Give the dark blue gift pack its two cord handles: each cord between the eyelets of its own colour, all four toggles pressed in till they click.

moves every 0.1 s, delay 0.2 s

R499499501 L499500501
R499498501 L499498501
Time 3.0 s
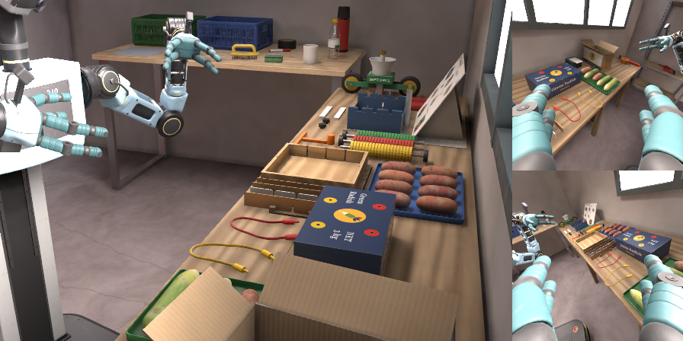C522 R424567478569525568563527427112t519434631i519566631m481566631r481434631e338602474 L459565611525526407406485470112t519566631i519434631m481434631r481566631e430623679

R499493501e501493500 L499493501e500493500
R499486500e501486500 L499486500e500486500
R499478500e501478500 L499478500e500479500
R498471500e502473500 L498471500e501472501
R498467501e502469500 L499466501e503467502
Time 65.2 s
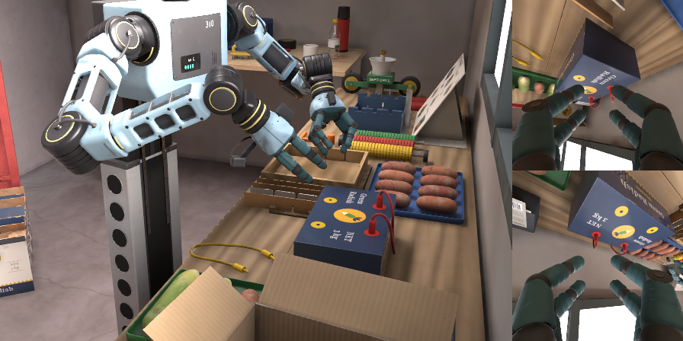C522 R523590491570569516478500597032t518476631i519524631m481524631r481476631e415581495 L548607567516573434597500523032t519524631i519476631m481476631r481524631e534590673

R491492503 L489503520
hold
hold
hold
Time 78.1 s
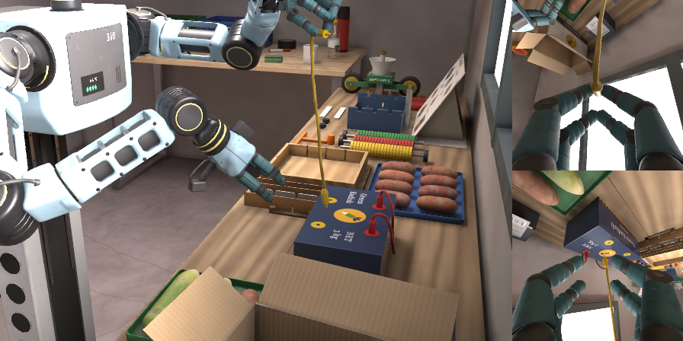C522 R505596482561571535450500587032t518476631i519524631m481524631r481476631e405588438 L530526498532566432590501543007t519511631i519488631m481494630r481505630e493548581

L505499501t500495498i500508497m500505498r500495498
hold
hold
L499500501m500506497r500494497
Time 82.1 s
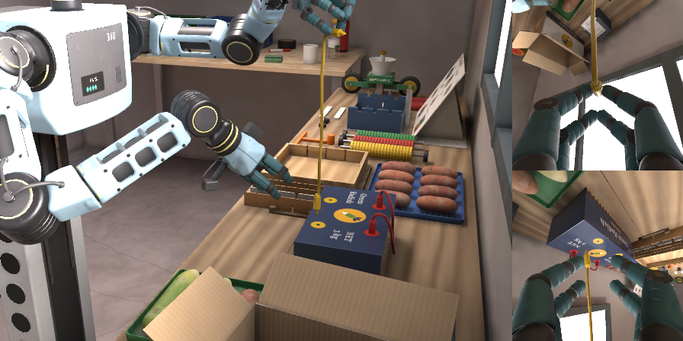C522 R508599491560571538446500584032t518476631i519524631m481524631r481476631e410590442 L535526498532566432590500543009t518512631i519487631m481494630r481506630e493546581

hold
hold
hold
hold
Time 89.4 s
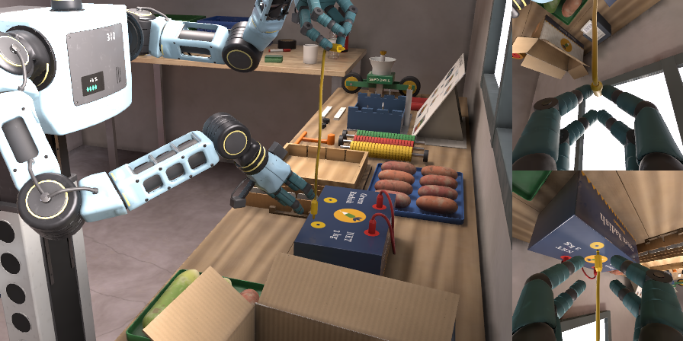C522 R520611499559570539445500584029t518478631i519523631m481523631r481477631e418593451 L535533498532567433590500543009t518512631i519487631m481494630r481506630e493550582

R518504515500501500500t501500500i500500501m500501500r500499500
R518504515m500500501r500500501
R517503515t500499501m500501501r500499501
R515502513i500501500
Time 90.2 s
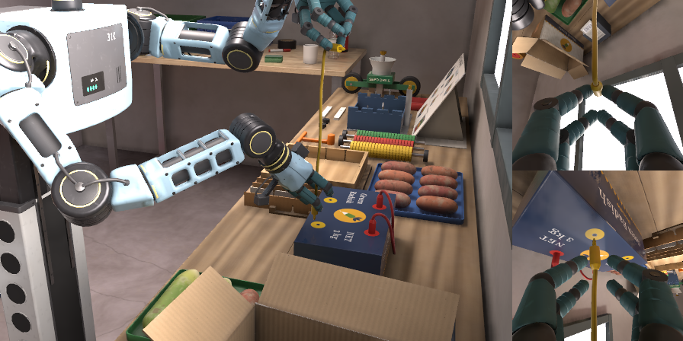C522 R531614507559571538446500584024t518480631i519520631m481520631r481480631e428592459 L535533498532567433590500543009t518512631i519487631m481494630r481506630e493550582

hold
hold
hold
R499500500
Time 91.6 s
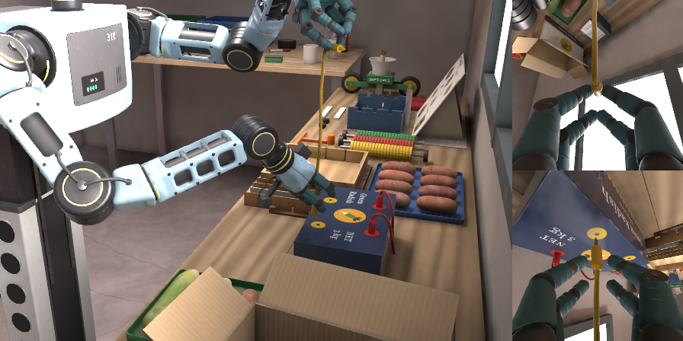C522 R532614507560571538446500584024t518480631i519520631m481520631r481480631e428591460 L535533498532567433590500543009t518512631i519487631m481494630r481506630e493551582

Rt500506500i500495500m500494500r500506500
Rt500506500i500495500m500494500r500506500
Rt500506500i500495500m500494500r500506500
Rt500501500i500499500m500494500r500506500
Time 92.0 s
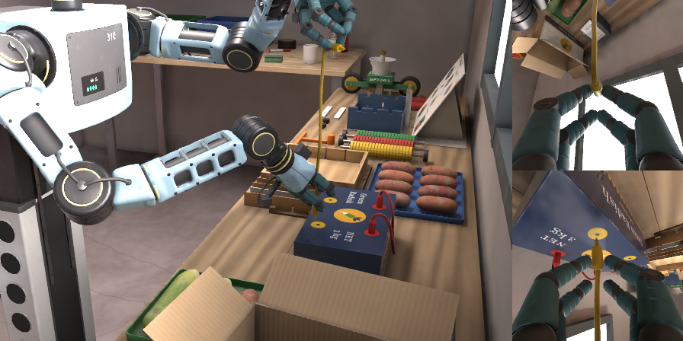C522 R532614507560571538446500584014t518486631i519516631m481515631r481485631e428591460 L535533498532567433590500543009t518511631i519487631m481494630r481506630e493551582

Rt500500499m500494499r500506499
Rt500502499i500497499
Rt500512495i500484494m500488494r500512494
Rt500520491i500473487m500478487r500522487
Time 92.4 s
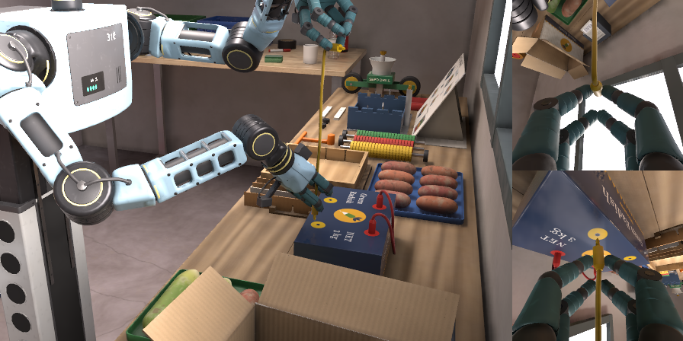C522 R532614507560571538446500584012t518487632i519515632m481508631r481492631e428591460 L535533498532567433590500543009t518511631i519487631m481494630r481506630e493551582

Rt500524487i500465479m500471480r500529480
hold
Rt500521488
hold
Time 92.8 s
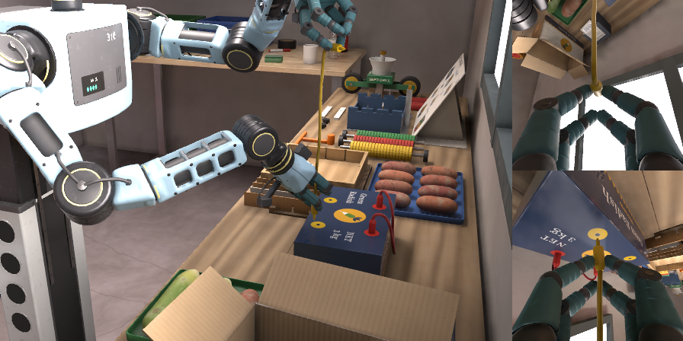C522 R532614507560571538446500584008t518491631i519514632m481505630r481495630e428591460 L535533498532567433590500543009t518511631i519487631m481494630r481506630e493551582

Rt500521489
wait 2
R500500500 L499501501
R501501500501500501500 L500503501
R501502500503500501500 L501505500
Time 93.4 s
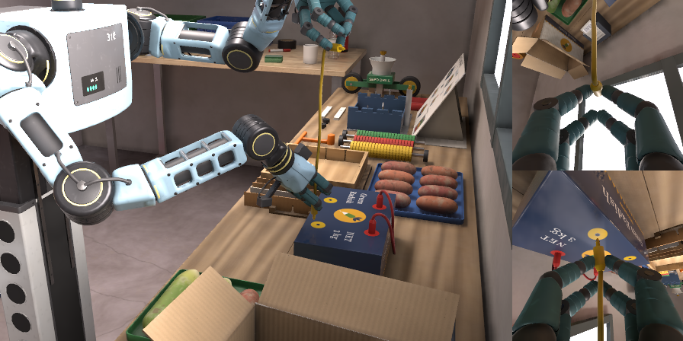C522 R532614507560571538446500584007t518491630i519514632m481505630r481495630e428591460 L535533498532567433590500543009t518511631i519487631m481494630r481506630e493551582

R502503500504500501500 L502506500t500494498i501509496
R502504500504500500500 L502507500i501509496
R502504500504500500500 L501506501i501509496
R501504500504500501500 L501506501i501509497
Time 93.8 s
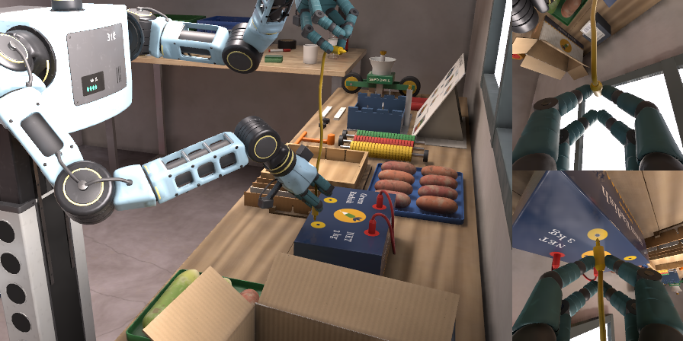C522 R533615507559570540446497584007t518491630i519514632m481505630r481495630e429591460 L536534498532567433590500543009t518511631i519487631m481494630r481506630e493551582

R501504501504500501500 L501506501i501508497e499505498
R502504502 L501506501i501508497e498507497
R502504502 L500506501i501509497e499505498
R502503503 L499506501
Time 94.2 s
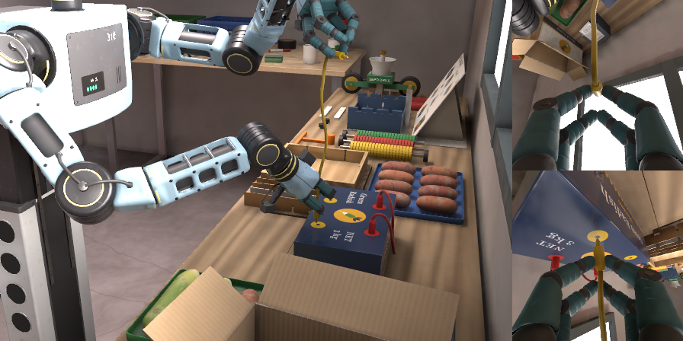C522 R534616507558569543446493584007t518491630i519514632m481505630r481495630e429592461 L537536498532567433590500543009t518512631i519487631m481494630r481506630e493553583

R502503503 L498506500
R501504502 L498506501
R500505501 L498506501
R499506500t500520490i500465478 L499506501
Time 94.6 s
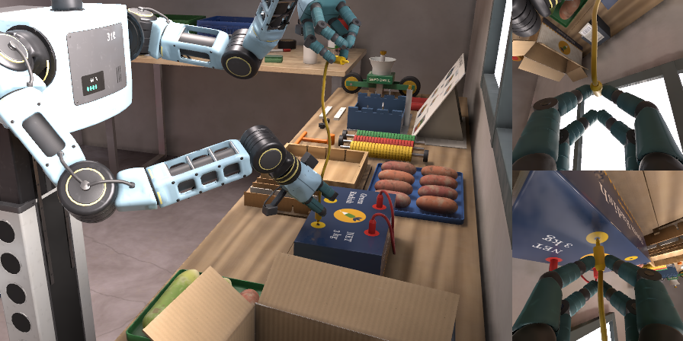C522 R535618507558568544446492584007t518491630i519514632m481505630r481495630e429591462 L537538498532567433590500543009t518511631i519487631m481494630r481506630e493555583

R498506500 L499505500
hold
R499504500
hold
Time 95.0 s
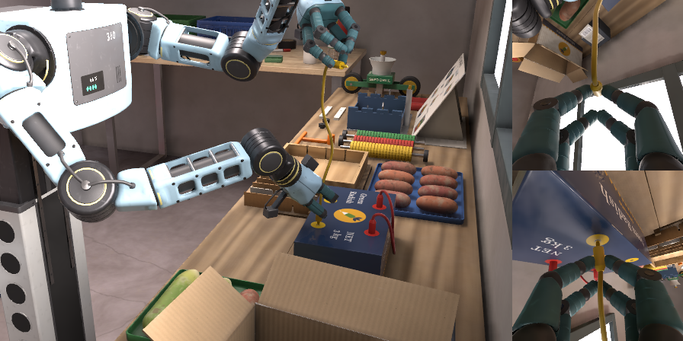C522 R535619508558568544446492584007t518491630i519514632m481505630r481495630e429592462 L537540498532567433590500543009t518511631i519487631m481494630r481506630e493556583

R500500500
hold
hold
Li501509496
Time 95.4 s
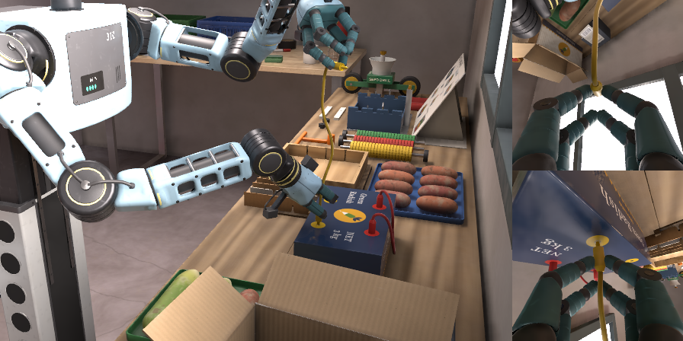C522 R535619507558568544446492584007t518491630i519514632m481505630r481495630e429592462 L537541498532567433590500543009t518511631i519487631m481494630r481506630e493557583

Li501509496
Li501509496
Ri500463476m500472480r500528480 Li501509497
R499502500t500525485i500458469m500466473r500534473 Li501509497
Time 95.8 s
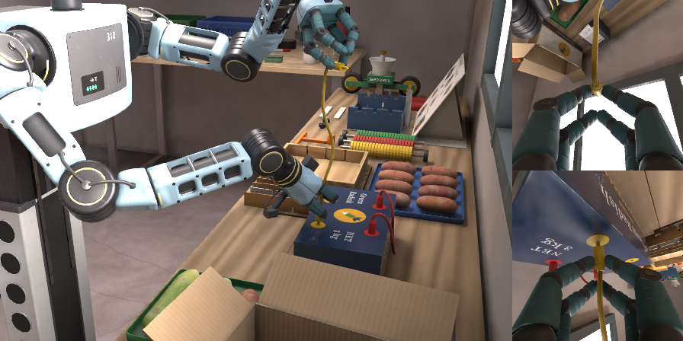C522 R535619507558568544446492584007t518491631i519514632m481505630r481495630e430592462 L537541498532567433590500543009t518512631i519487631m481494630r481506630e493557583

R499505500t500526485i500457468m500466472r500534472 Li501509497
R499508500 Li501509497
R499510500m500466472 Li501509497
R499511500 Lt500495498i501509497
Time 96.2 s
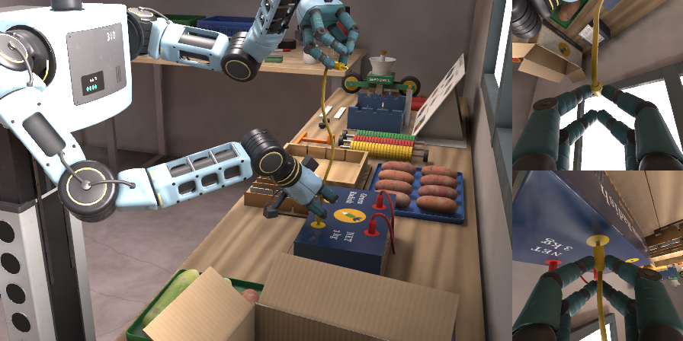C522 R535619507558568544446492584007t518491630i519514632m481505630r481495630e429592462 L537541498532567433590500543009t518511631i519487631m481494630r481506630e493557583

R499512500 Li501509496
R499512500 Li501509496
Rt501527483i500458470r500534472 Li501509496
R500508500 Li501509497
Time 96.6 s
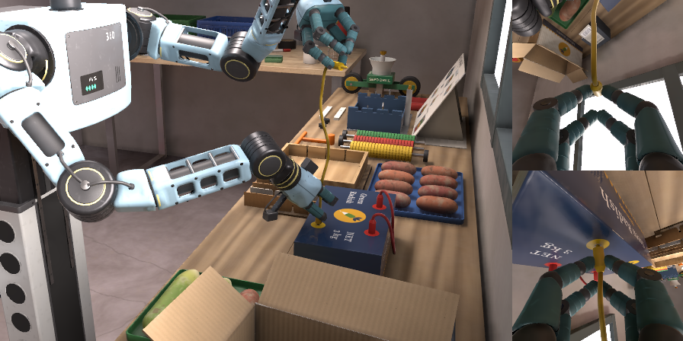C522 R535621508559568544446492584007t517491630i519514631m481505629r481495629e429592463 L537541498532567433590500543009t518512631i519487631m481494630r481506630e493557583

R501502500 Lt500494498i501508497
R500500501 Li501508497
R500500501 Li501509497
L499499501i501509497
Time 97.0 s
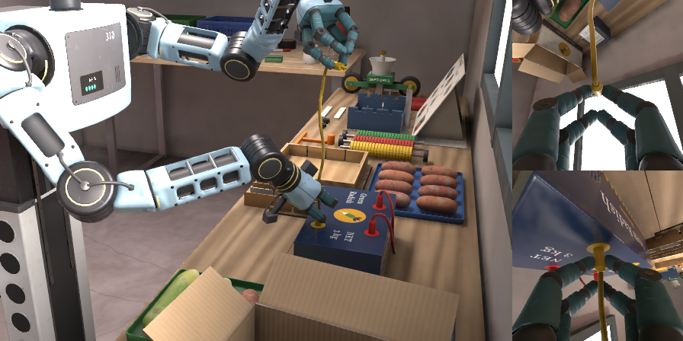C522 R535622507558568544446492584007t518492630i519514632m481505629r481495629e429592463 L537541498532567433590500543009t518512631i519487631m481494630r481506630e493557583

Li501509497
Li501509497
Li501509497
Li501509497
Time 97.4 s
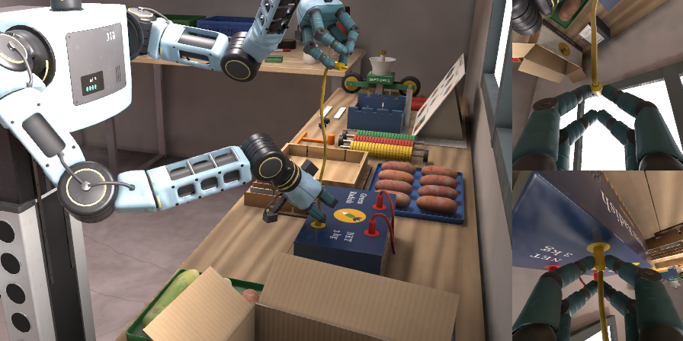C522 R535622507558568544446492584007t518491630i519514632m481505629r481495629e429592463 L537541498532567433590500543009t518512631i519487631m481494630r481506630e493557583

Li501509497
Li501509497
R499499501 Li501509497
Li501509496
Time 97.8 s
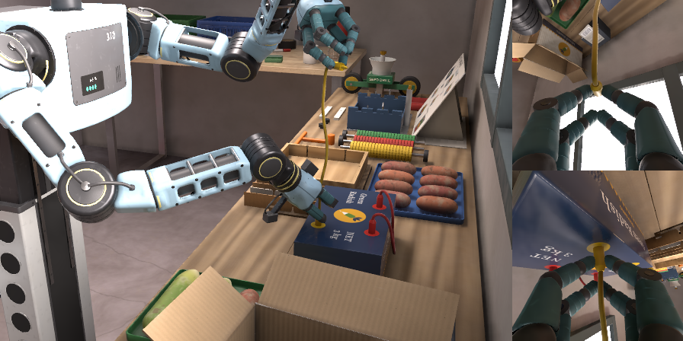C522 R535622507558568544446492584007t518491630i519514632m481505629r481495629e429592463 L537541498532567433590500543009t518512631i519487631m481494630r481506630e493557583

Li501509496
Li501509496
Li501509497
Li501509497
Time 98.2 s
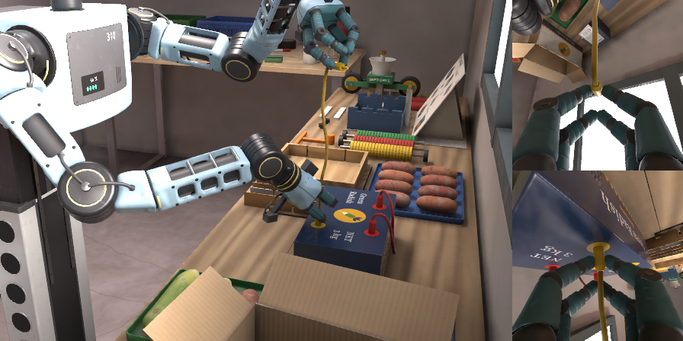C522 R535622507558568544446492584007t518491630i519514632m481505629r481495629e429592463 L537541498532567433590500543009t518512631i519487631m481494630r481506630e493557583

Rm500467472r500533472 Li501509497
Li501509497
Rt500521489i500466480m500475481r500525481 Li501509497
Rt500507497i500487495m500493495r500507495 Li501509497
R500500501t500499500i500501500m500505500r500495500 Li501509497
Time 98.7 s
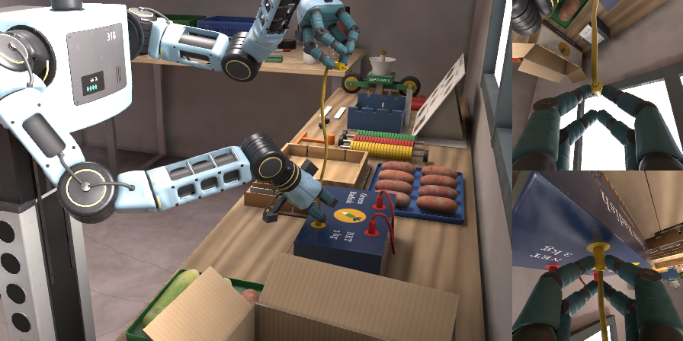C522 R535621507558568544446492584007t518491630i519514632m481505629r481495629e429592463 L537541498532567433590500543009t518512631i519487631m481494630r481506630e493557583

R500501501t500497500i500503500m500507501r500493501 Li501509497
Rt500495500i500505500m500509501r500491501 Li501509497
Rt500492500i500506499m500512501r500488501 Li501509496
Rt500492500 Li501509496
Rt500496500i500500499m500506501r500494501 Li501509496
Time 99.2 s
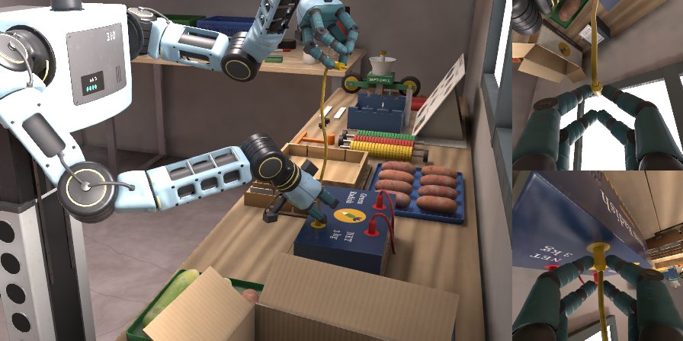C522 R535622507558568544446492584014t518488631i519518632m481511630r481489630e429592463 L537541498532567433590500543009t518512631i519487631m481494630r481506630e493557583

Ri500498500 Li501509497
Ri500497500 Li501509497
R499499500 Li501509497
Li501509497
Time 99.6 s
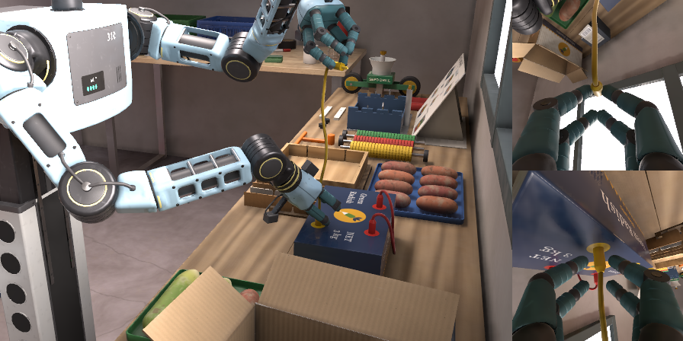C522 R535622508558568544446492584023t518481631i519520631m481519631r481481631e429592463 L537541498532567433590500543009t518512631i519487631m481494630r481506630e493557583

R499498500 Li501509497
R501493502m500499500r500501500 Li501509497
R503488504 Li501509497
R507484508497500499500 Li501509496
R510483511495500498500 Li501509496
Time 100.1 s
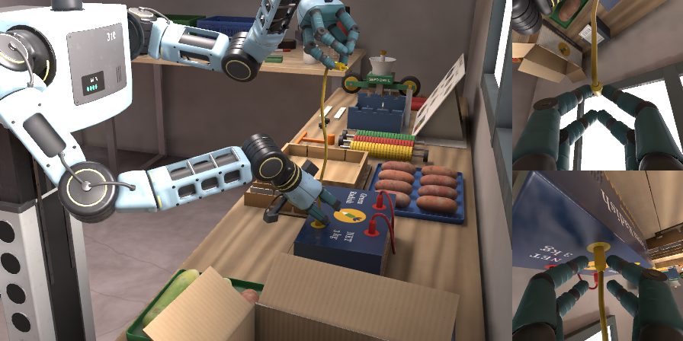C522 R535621508558568544446492584021t518482631i519519631m481520631r481480631e429592463 L537541498532567433590500543009t518512631i519487631m481494630r481506630e493557583

R510484512493500498500 Li501509496
R509487511494501498500 Li501509497
R506492508495501499500 Li501509497
Li501509497
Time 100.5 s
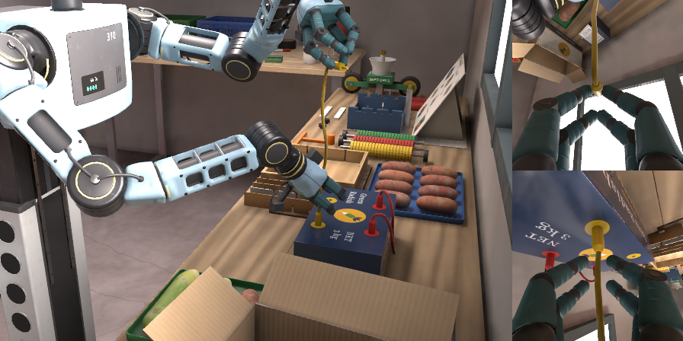C522 R538616510559569541446496584021t518482631i519519631m481519631r481481631e433589465 L537541498532567433590500543009t518512631i519487631m481494630r481506630e493557583

Li501509497
Rt500504500i500495500m500496500r500504500 Li501509497
Li501509497
Ri500495500m500496500r500504500 Li501509497
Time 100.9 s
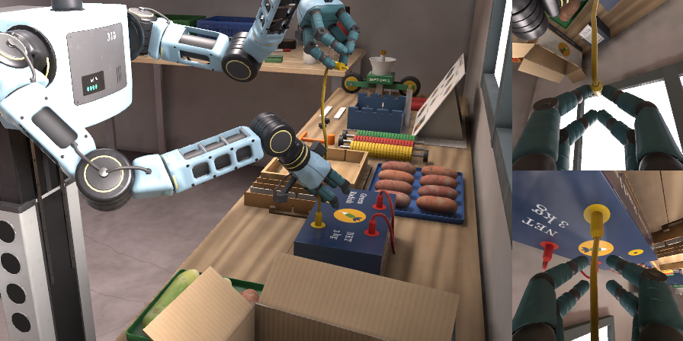C522 R540615512560571538447500585021t518482631i519519631m481519631r481481631e435588466 L537541498532567433590500543009t518512631i519487631m481494630r481506630e493557583

Rt500504500i500495500m500496500r500504500 Li501509496
Ri500495500m500496500r500504500 Li501509496
Rt500504500i500495500m500496500r500504500 Li501509496
Rt500504500i500495500m500496500r500504500 Li501509497
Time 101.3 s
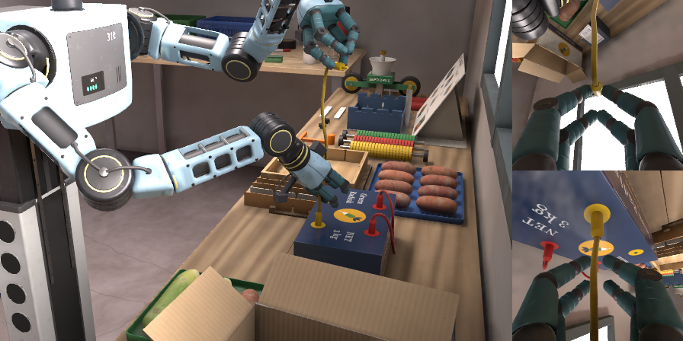C522 R540615512560571538447500585012t518486631i519513631m481515631r481485631e435588466 L537541498532567433590500543009t518512631i519487631m481494630r481506630e493557583

Ri500495500m500496500r500504500 Li501509497
Rt500504500i500495500m500496500r500504500 Li501509497
Rt500504500m500496500r500504500 Li501509497
Rm500496500r500504500 Li501509497
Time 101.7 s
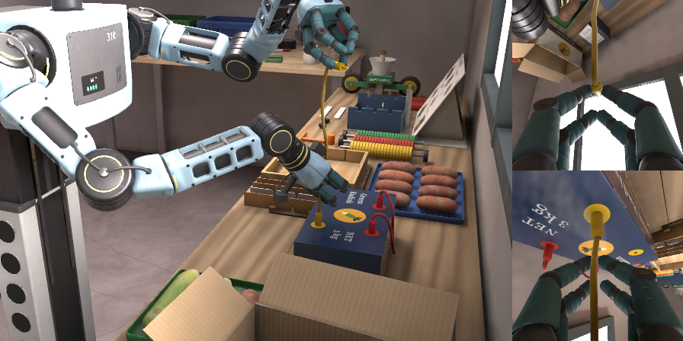C522 R540615512560571538447500584001t518490631i519508631m481510631r481490631e435588466 L537541498532567433590500543009t518512631i519487631m481494630r481506630e493557583

Rt500501500i500498499m500499500r500501500 Li501509497
Rt500503499i500493497m500495498r500505498 Li501509497
Li501509496
Ri500493497 Li501509496
Li501509496
Li501509497
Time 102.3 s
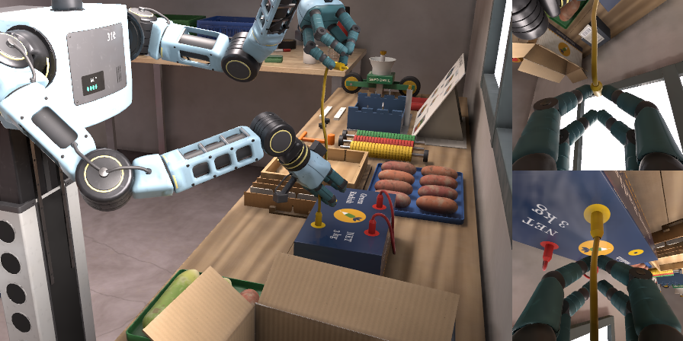C522 R540615512560571538447500585000t518493631i519505631m481507631r481493631e435588466 L537541498532567433590500543009t518512631i519487631m481494630r481506630e493557583

Li501509497
Li501509497
L498502504i501509497
L498507511i501509497
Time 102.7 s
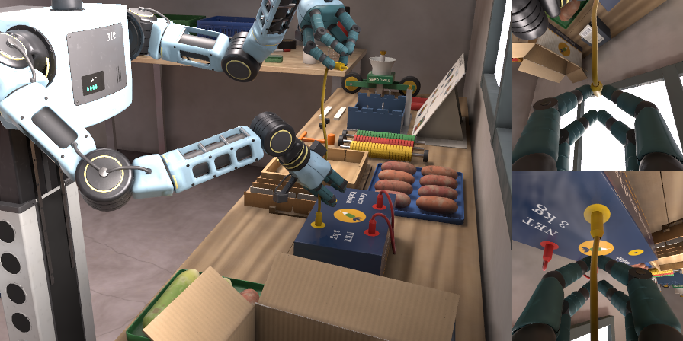C522 R540615512560571538447500585000t518493631i519505631m481507631r481493631e435588466 L537541498532567433590500543009t518512631i519487631m481494630r481506630e493557583

R498499500500499500500i500495497 L499514523501501500500i501509497
R498498501500498500500 L499523536501502501500i501509496
R498498502500497500500 L499530548502503501500i501509496
R497497504500496500500t500502499i500495498 L499535555502504501500t500493498i501511496m500508497r500492497
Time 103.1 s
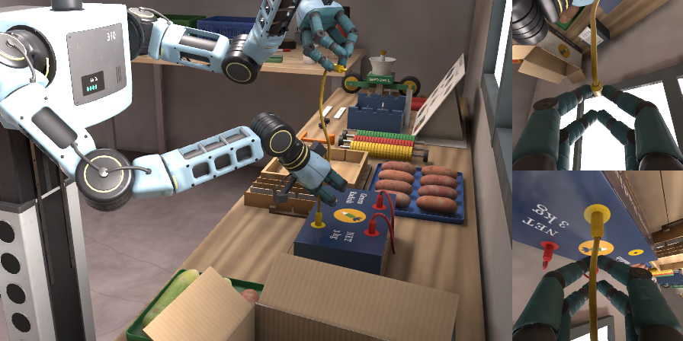C522 R540615512560571538446500584000t518493631i519505631m481507631r481493631e435588466 L537543500532567433590500543009t518512631i519487631m481494630r481506630e493559586

R496497505500495500500 L499538558502504501500t500492497i501512495m500510495r500490495
R496496505500494500500t500512493i500480489m500482490r500518490 L499539560502504501500t500491496i501514494m500511494r500489494
R495496505500492500500t500522486i500467476m500469478r500532478 L498539560502504501500t500490495i501516493m500513493r500487493e481531547
R495495506500491499500t500526482i500462468m500463470r500537470 L498540559502504501500t500489495i501518492m500514492r500486492
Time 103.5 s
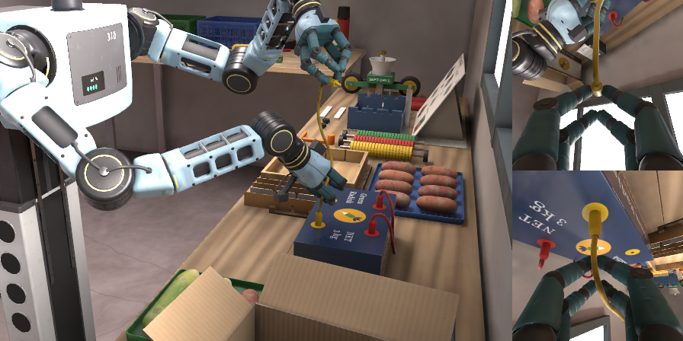C522 R539614513558571540443500582000t518493631i519505631m481507631r481493631e436587466 L537554517529568433592500540008t518511631i519487631m481494630r481506630e491569600

R494495506500490499500i500461468 L499542556502504501500i501519491m500515492r500485492
R494494507500490500500m500464471 L500547550502504501500i501519491
R494494507500490500500t501524484 L501552539i501518492
R494494507500490500500i500462468 L503557526501503500500i501518492
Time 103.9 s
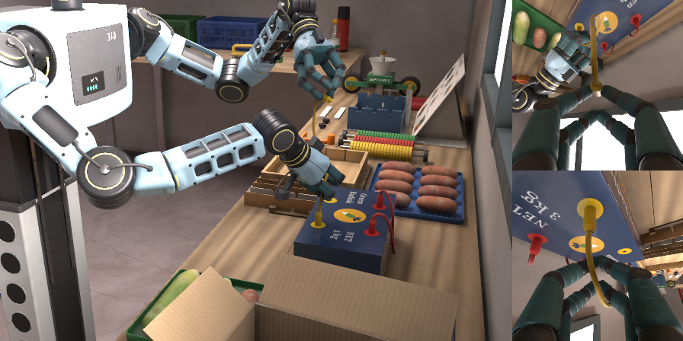C522 R538613515554570546435500576000t518495629i519504631m481505630r481496630e436587466 L538567536526569433593500536007t518511631i519487631m481495630r481505630e485579616

R494494506500490500500 L504559512501502500500t500492498i501513495m500510496r500490496
R494495505500490500500 L505558499t500495499i501508497m500505498r500495498
R495496504500492500500 L505557489i501508497
R496496504501493500500 L505555483501500500500t500493497i501510496m500508496r500492496
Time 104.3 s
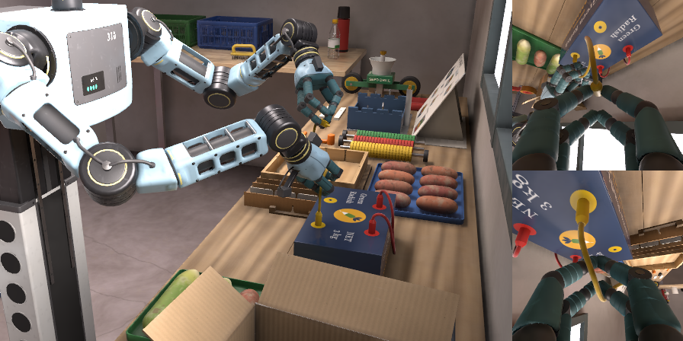C522 R537611518549571551427501569000t519495629i519504631m481505630r481496630e437585466 L539585546523570433595500533007t518511631i519487631m481494630r481505630e476586625

R496497503501495500500 L505553482t500492496i501512495m500510495r500491495e491516484
R497497502500496500500 L504551482t500491496i501514495m500511495r500489495
R497498501500497500500 L503546484t500490496i501516494m500513494r500487494
L502541487t500489495i501517492m500514492r500486492
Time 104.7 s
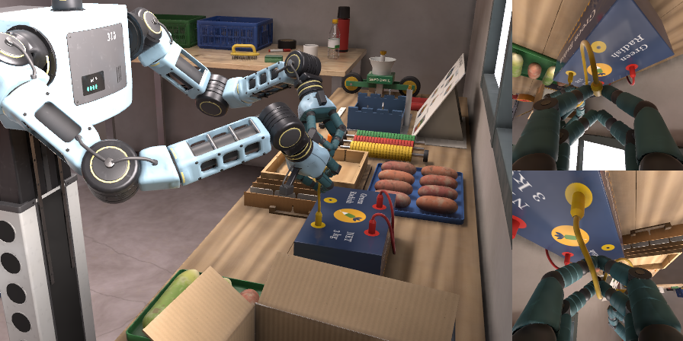C522 R535610519544570556422500562000t519495629i519504631m481505630r481496630e438584466 L541603542522571433595500532008t518511631i519487631m481494630r481506630e472591623

L501533491i501518492m500515492r500485492
L501527494t500488495i501518492
L500519496i501518492
L499511498t500492497i501513495m500510496r500490496
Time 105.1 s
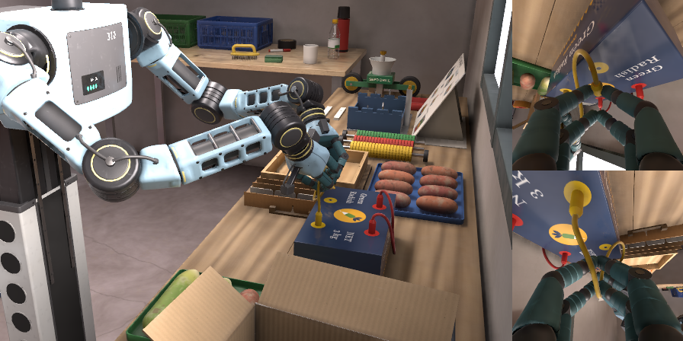C522 R535610520543570557420500560000t519495629i519504631m481505630r481496630e439584466 L543617538522571433595500532007t518511631i519488631m481495630r481505630e470595619

Lt500495498i501508497m500505498r500495498
Li501508497
Li501508497
Li501508497
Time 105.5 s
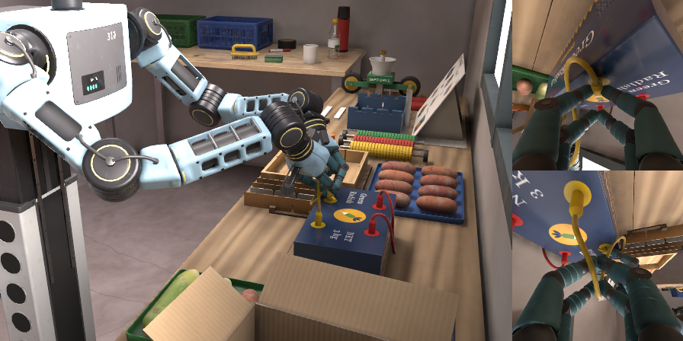C522 R535610520543570557420500560000t519495629i519504631m481505630r481496630e439584466 L543622537523571433595500532008t518511631i519487631m481494630r481506630e469596618

Li501508497
Li501509497
L499499499i501509497
L499499498i501509496
Li501509496
Li501509496
Li501508497
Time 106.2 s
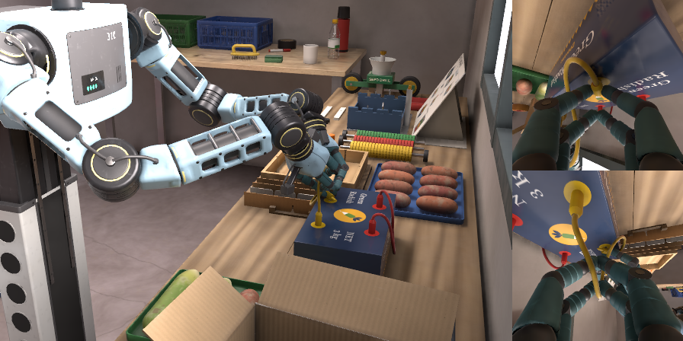C522 R535610520543570557420500560000t519495629i519504631m481505630r481496630e439584466 L543622537523571433595500532008t518512631i519487631m481494630r481506630e469596618

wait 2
Lt500497499i501504499m500503499r500497499
Lt500501500i500501500m500499500r500499500
Lt500502500i500498500m500498500r500502500
Lt500504500i500496500m500496500r500504500
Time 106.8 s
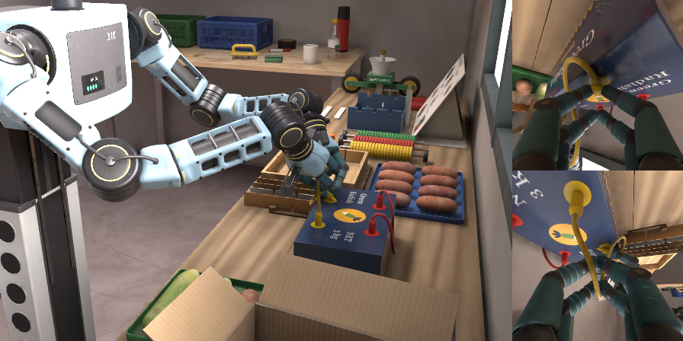C522 R535610520543570557420500560000t519495629i519504631m481505630r481496630e439584466 L543622537523571433595500532008t518512631i519487631m481494630r481506630e469596618

Lt500509500i500490500m500488500r500513500
Lm500488500
Lt500505500i500496500r500510500
hold
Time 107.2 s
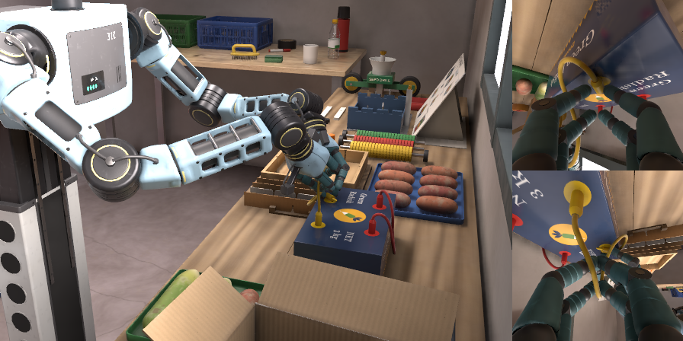C522 R535610520543570557420500560000t519495629i519504631m481505630r481496630e439584466 L543622537523571433595500532017t518516631i519483631m481489631r481510631e469596618

Lr500503500
hold
hold
hold
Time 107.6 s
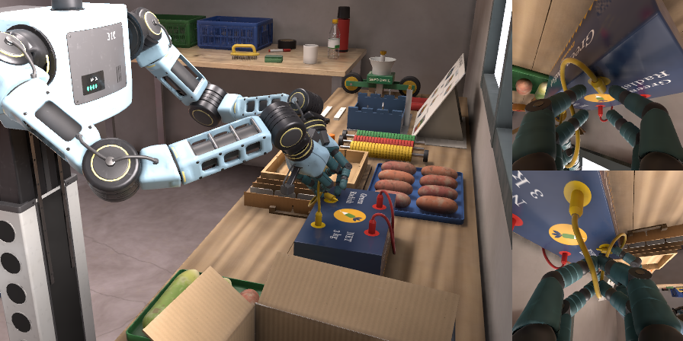C522 R535610520543570557420500560000t519495629i519504631m481505630r481496630e439584466 L543622537523571433595500532026t518521631i519479631m481480631r481520631e469596618

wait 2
L498497502t500503500i500497500m500496500r500503500
L496493507
R499497501 L494489513r500503500
R499493504 L493485518
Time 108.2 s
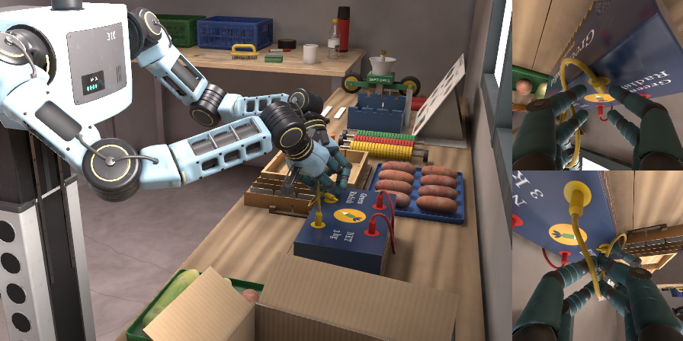C522 R535610520543570557420500560000t519495629i519504631m481505630r481496630e439584466 L543622537523571433595500532027t518522631i519479631m481479631r481521631e469596618

R500489508 L492484521
R501487511 L491482522
R501485512 L492482518
R501485512 L494483513
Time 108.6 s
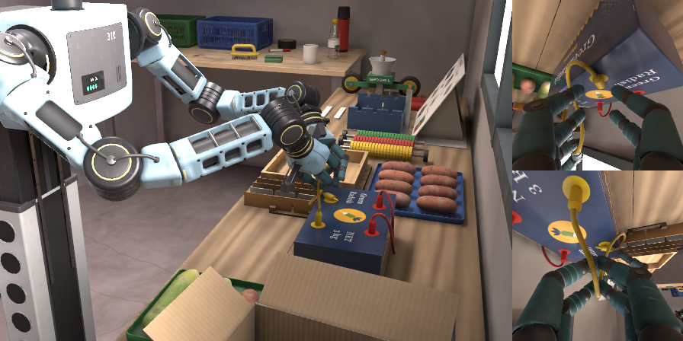C522 R535608521543570557420500560000t519495629i519504631m481505630r481496630e439583467 L541618542523571433595500532032t518524631i519476631m481476631r481524631e468595623

R501485512 L496486507
R502484512500501500500
R502484513
R502484513
